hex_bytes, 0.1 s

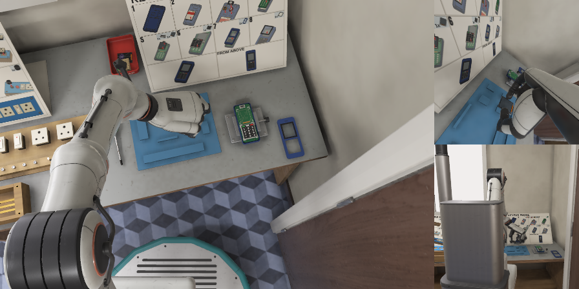R -101 994 369, -1 100 0, 98 1 21, 16, tips 24 39 155, 25 90 157, 9 64 89, -14 61 80, -31 59 72. Camera 1054, -1 96 29, 100 1 0

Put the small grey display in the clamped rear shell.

7ED92D7FB8147F97FAFE2800800800800800800800800800800800800800800800
